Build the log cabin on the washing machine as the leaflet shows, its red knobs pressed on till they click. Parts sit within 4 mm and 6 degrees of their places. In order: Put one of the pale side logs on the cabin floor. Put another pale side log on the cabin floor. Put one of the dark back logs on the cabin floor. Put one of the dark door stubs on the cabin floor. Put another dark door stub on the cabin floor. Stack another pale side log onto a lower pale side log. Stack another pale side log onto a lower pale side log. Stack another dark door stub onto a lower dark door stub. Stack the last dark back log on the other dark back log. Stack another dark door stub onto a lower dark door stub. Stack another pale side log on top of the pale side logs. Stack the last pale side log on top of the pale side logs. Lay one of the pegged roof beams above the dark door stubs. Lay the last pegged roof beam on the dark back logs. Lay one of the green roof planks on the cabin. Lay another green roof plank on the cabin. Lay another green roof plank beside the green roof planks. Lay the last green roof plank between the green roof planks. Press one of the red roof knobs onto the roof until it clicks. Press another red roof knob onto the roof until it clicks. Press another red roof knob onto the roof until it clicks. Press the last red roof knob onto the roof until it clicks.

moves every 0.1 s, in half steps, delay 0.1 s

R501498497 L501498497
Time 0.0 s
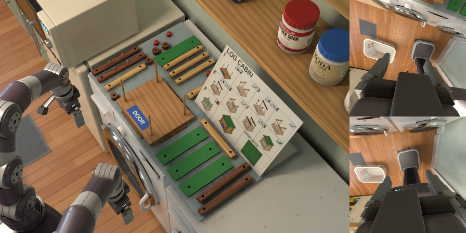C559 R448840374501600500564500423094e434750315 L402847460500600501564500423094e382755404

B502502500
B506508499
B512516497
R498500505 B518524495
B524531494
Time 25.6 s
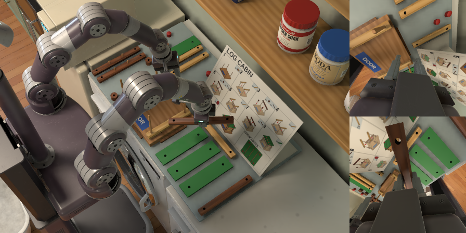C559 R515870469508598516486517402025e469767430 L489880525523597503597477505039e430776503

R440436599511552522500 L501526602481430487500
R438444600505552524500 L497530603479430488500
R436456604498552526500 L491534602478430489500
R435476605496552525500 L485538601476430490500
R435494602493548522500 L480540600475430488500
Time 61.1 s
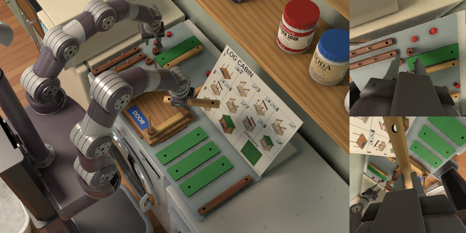C559 R497850475510596526487527405025e451755421 L467898582495596526599501516041e429799527

R414492509469428512500 L502546513505494497500
R424524517472430515500 L500532503
R445558522473434517500 L500518497
R464578525475442517500
R482578523480460514500
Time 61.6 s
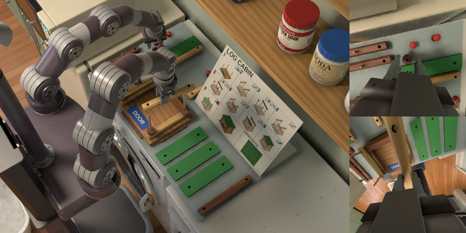C559 R479855479491600500544504410025e450757430 L468907585495596528598499521041e431809531

R493566517489478508500
R497548507
R497532500
R498514497
hold
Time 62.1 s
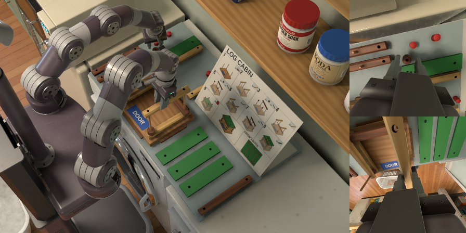C559 R477869482487599491556500417025e456767443 L468907585495596528598499521041e431809531

hold
hold
hold
R499498496
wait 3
R500500497
R500504497
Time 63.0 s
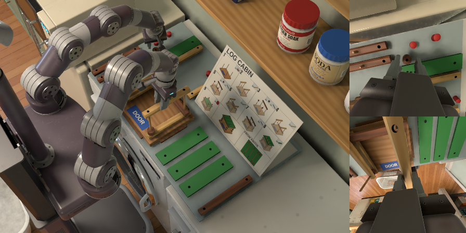C559 R478869482487599491556500417025e457767443 L468907585495596528598499521041e431809531

R500508497
R499508498
R499508498
R498508497
R499508496
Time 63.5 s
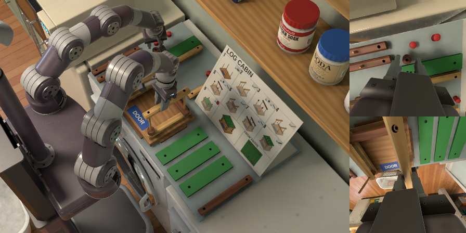C559 R478871482487599491556500417025e457768444 L468907585495596528598499521041e431809531

R499506496
R500504497
hold
hold
hold
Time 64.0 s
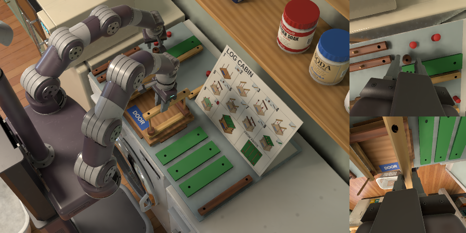C559 R478873482487599491556500417025e458769445 L468907585495596528598499521041e431809531

R498516497
R498536497
R500562497
R500578497
R498578497
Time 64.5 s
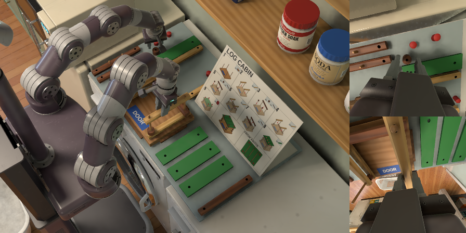C559 R478882482486599491556500417025e460773448 L468907585495596528598499521041e431809531

R498566497
R498550497
R500536497
R499524496
R500514497500500500510
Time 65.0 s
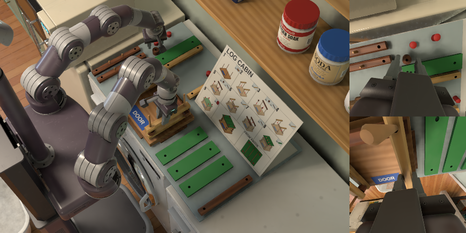C559 R478897482486599491556500417025e464783454 L468907585495596528598499521041e431809531

R500506497500500500500
hold
R498498497
hold
R499498498
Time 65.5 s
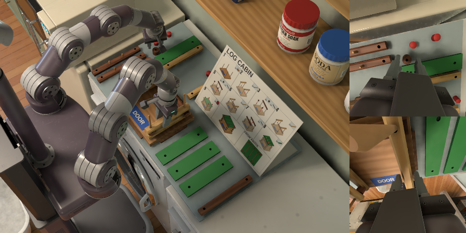C559 R478898482486599491556500417035e464784455 L468907585495596528598499521041e431809531

hold
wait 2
L499512498
L499528498
L498538497
L499536498
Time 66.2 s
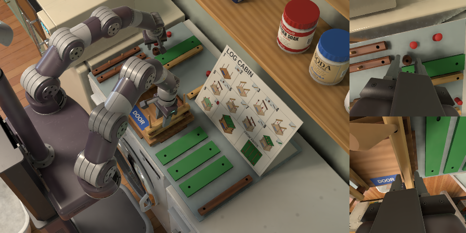C559 R478898482486599491556500417035e464784455 L468910585495596528598499521041e432812531

L499528498500500500500
L499518498
L498508497
hold
hold
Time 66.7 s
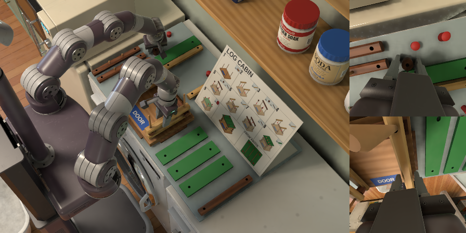C559 R478898482486599491556500417035e464784455 L468917585495596528598499521041e432817532

L500498497500500500460
hold
hold
hold
hold
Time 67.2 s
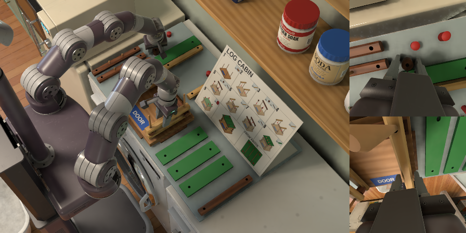C559 R478898482486599491556500417035e464784455 L468917585495596527598499521041e433818532

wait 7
L499496496
hold
hold
hold
R499484498 L499480498
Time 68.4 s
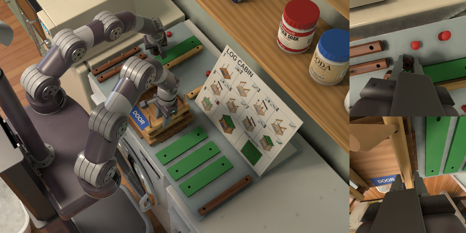C559 R478898482486599491556500417035e464784455 L468917585495596527598499521027e433817532

R499468496 L499460496
R503462490 L498430494
R509466479 L499406488
R525476453502500499500 L501386480
R544486427504500495500 L500378468
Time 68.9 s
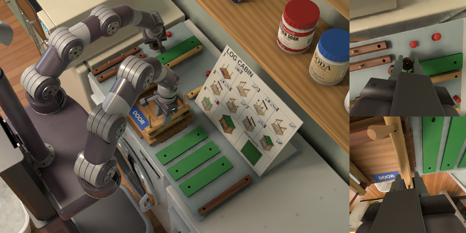C559 R479892481486599491556500417035e463779451 L468904584495596528598499521027e431807530

R556498406505500494500 L498376455
R562506397506500491500 L497380441
R564514393505500489500 L496388429
R564518396505500489500 L498394421
R564522396505500489500 L497404412498502501500
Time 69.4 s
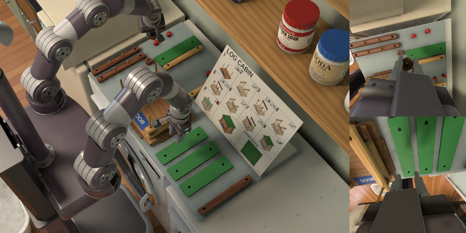C559 R493892458492600496556501417035e471775437 L468874572496596528598498520027e425783518

R564522396505500489500 L496410405498508501500
R564522396506500488500 L498420396497514502500
R563522395505500489500 L496426390497520502500
R563522395504500488500 L497436385497524502500
R564522396504500488500 L497444382497526502500
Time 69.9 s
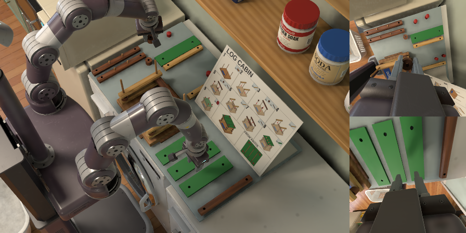C559 R510898432500600502556501417035e482777421 L467852547498596528599499511027e415766501

R558524402505500489500 L498456379497528502500
R553524412 L497464377497528500500
R541520430501502494500 L496474373497528500500
R529518450 L495486371498528501500
R514518475499500496500e508512487 L494502374498526501500e486484463
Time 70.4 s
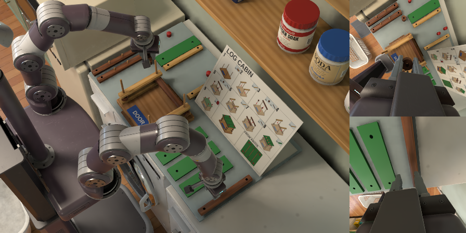C559 R524904408506600506556501417035e490784404 L468842515505596528599499487027e404757486

R504520492 L496518376498526501500
L496540383498528501500
R496504501 L494562391497526500500
R498498501 L496580415499522498500
L496592439499516498500
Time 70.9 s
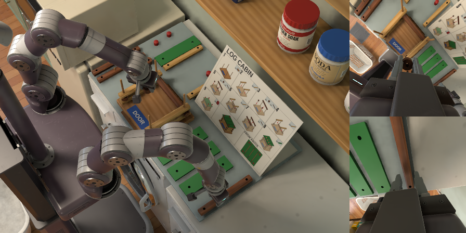C559 R526908405508600505556500417035e492788402 L467847487509596527594500466027e404757477

L496586466497510500500
L496572483
L497550495
L496532498
L496514501
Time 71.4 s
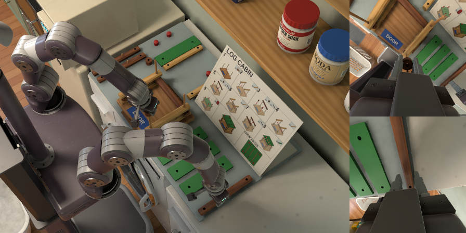C559 R527908405508600505556500417035e492788402 L467868476512596525590500457027e413764472

L496504501
hold
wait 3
R497498502 L497498502
R495496503
hold
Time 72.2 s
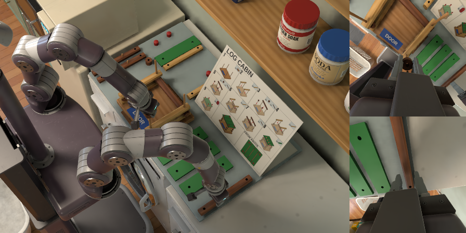C559 R526908405508600505556500417035e492788402 L467871476512596525590499457027e414765472

L497500502
hold
hold
L496500501
L496504501500502500500
